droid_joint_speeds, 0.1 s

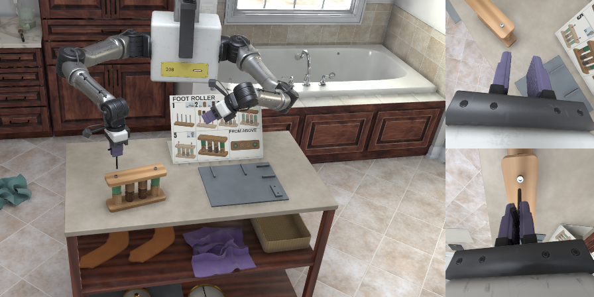R joints 99 38 -107 81 98 -80 104, 614 -257 252, 0 0 -100, -89 -46 0, 5. L joints 76 28 -57 82 114 -90 110, 561 74 378, -27 -68 -68, -85 50 -17, 26. Torso joints 380. Base. Camera 2155 -99 1281, -83 12 -54, 9 99 9

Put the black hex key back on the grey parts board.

[0.08, 0.12, 0.25, 0.63, -0.14, 0.39, 0.28, 1.00, 0.09, -0.28, -0.11, -0.50, 0.03, -0.28, -0.19, 0.69, -0.001, 0.000, 0.000, 0.00]
